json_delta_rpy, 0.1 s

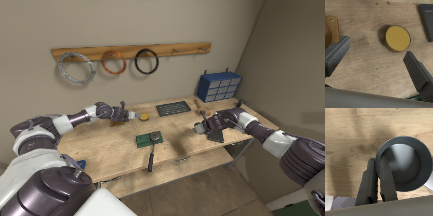R 658 96 83, 30 48 -82, 85 -53 -1, 7. L 553 539 92, 67 25 -70, 40 -92 6, 104. Camera 131 45 642, 69 39 -61, 49 -87 0

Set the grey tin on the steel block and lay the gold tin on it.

{"right": {"position": {"x": 16.1, "y": -16.0, "z": -0.1}, "rotation": {"roll": 0.2, "pitch": 0.1, "yaw": -2.5}, "grip": 0.00}, "left": {"position": {"x": 10.1, "y": -8.4, "z": -4.6}, "rotation": {"roll": 0.7, "pitch": 0.1, "yaw": -0.7}}}
